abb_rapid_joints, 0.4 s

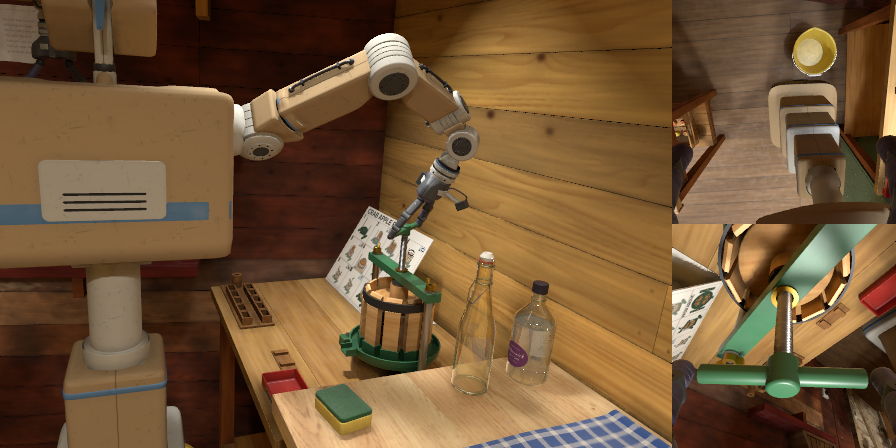R joints 47 140 -94 89 -45 60 -72, 7 -634 1162, 37 29 -88, -61 79 0, 126, tips 0 -73 146, 0 71 147. L joints 157 -9 -147 71 -48 83 -104, 391 123 1392, 0 0 -100, 0 -100 0, 126, tips 0 75 146, 0 -74 147. Torso joints 659. Base. Camera -1060 -61 1476, 91 -34 -25, -33 -94 6
T_ROB_R: MoveAbsJ [46.7,139.7,-94.2,88.5,-45.3,59.5,-72.3], vmax, fine, tool0;
T_ROB_R: g_MoveTo 126.1;
T_ROB_R: Set_thumb [0.0,-72.6,146.2];
T_ROB_R: Set_index [0.0,70.9,146.9];
T_ROB_L: MoveAbsJ [156.9,-8.9,-147.0,70.7,-48.1,82.7,-104.1], vmax, fine, tool0;
T_ROB_L: g_MoveTo 126.1;
T_ROB_L: Set_thumb [0.0,74.6,146.0];
T_ROB_L: Set_index [0.0,-74.1,146.5];
Set_torso [658.7];
Set_base [0.0,0.0,0.0];

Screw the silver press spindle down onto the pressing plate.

T_ROB_R: MoveAbsJ [45.7,138.7,-96.2,85.1,-44.6,62.0,-74.4], vmax, fine, tool0;
T_ROB_R: Set_thumb [0.0,-72.3,146.2];
T_ROB_R: Set_index [0.0,71.1,147.0];
